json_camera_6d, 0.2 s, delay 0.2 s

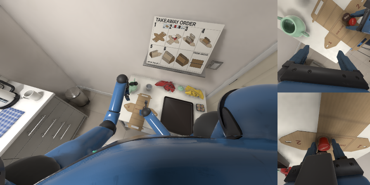R 51 194 915, -3 20 98, -100 6 -4, 53. L -97 16 825, 6 46 89, 12 88 -46, 94. Base. Camera 906, 0 -52 -85
{"right": {"position": [0.051, 0.194, 0.915], "rotation": [0.066, 0.979, -0.195, -0.997, 0.059, -0.039], "gripper": 0.053}, "left": {"position": [-0.097, 0.016, 0.825], "rotation": [0.991, -0.134, 0.005, 0.121, 0.879, -0.462], "gripper": 0.094}, "base": [0.000, 0.000, 0.000]}

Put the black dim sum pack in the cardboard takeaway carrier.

{"right": {"position": [0.051, 0.187, 0.899], "rotation": [0.066, 0.979, -0.194, -0.997, 0.059, -0.040], "gripper": 0.052}, "left": {"position": [-0.097, 0.016, 0.825], "rotation": [0.991, -0.134, 0.005, 0.121, 0.879, -0.462], "gripper": 0.094}, "base": [0.000, 0.000, 0.000]}
